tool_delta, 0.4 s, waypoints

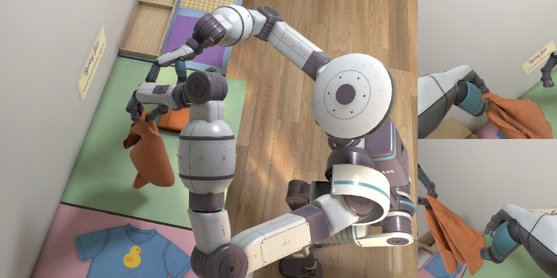R -68 1240 923, -10 67 -74, -99 -7 8, 38, tips 21 29 154, 30 87 155, 6 88 155. L -112 1106 740, -26 96 -7, 94 23 -27, 0, tips 21 -55 150, 29 -70 154, 6 -67 152. Base. Camera 2389, 5 85 52, 100 -6 0

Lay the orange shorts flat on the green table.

R495502472500497505507t500497500i500503500m500503500 L500500500t503480491i500519492m500504498 B500500500
